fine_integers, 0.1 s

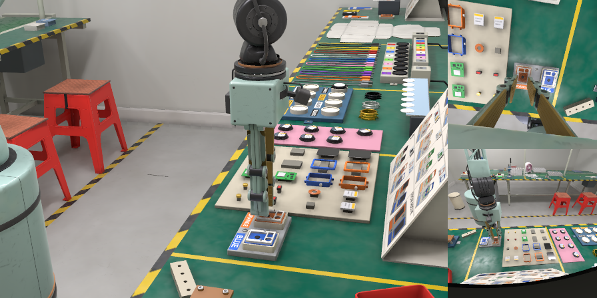R 206 -514 861, 0 0 -100, -100 1 0, 30. Camera -788 -753 1371, 89 28 -37, 28 -96 -4
20623,-51365,86111,22130,-22279,-29,3047

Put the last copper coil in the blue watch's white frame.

21936,-52049,87111,22134,-22273,-22,3352
